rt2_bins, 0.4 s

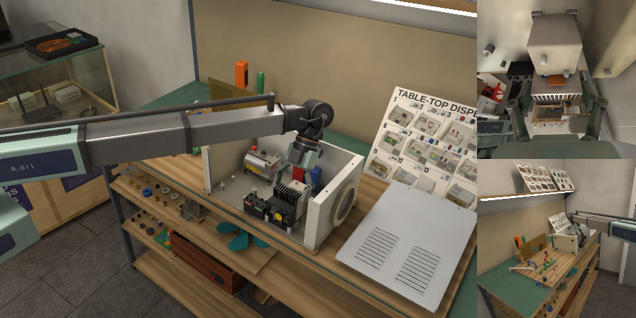R 665 -514 110, -49 0 -87, 0 -100 0, 79. Base. Camera -33 -926 829, 61 52 -60, 63 -77 -2

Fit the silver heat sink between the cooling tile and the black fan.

0 128 128 121 128 128 128 74 128 128 128
